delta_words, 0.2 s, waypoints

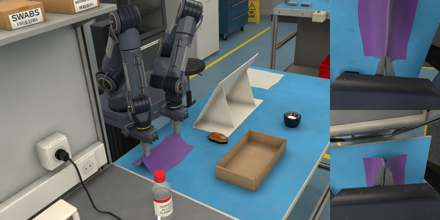R -142 806 1160, 0 100 0, -78 0 63, 2. L -16 807 1316, 0 100 0, -78 0 62, 2. Base. Camera 880, -4 47 88, 100 8 0

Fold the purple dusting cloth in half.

R up 35 tipaway 0 close 2 L up 40 tipaway 0 close 2 B500500500
